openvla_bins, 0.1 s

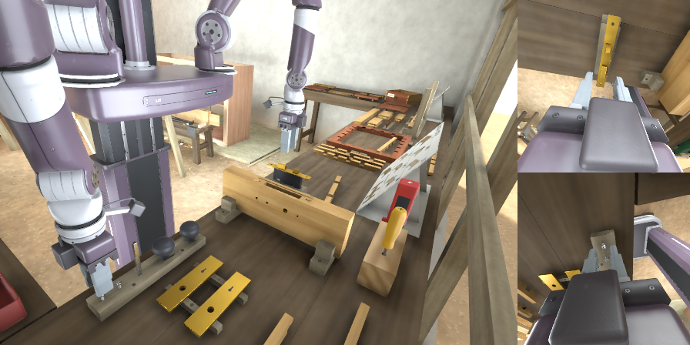R -300 206 504, -7 89 46, -82 -32 48, 24. L 102 -89 922, -7 89 45, -57 34 -75, 40. Base. Camera 504, 7 -89 -45

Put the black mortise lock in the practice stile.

128 128 128 128 128 128 65 127 129 129 128 128 128 108 128 128 128
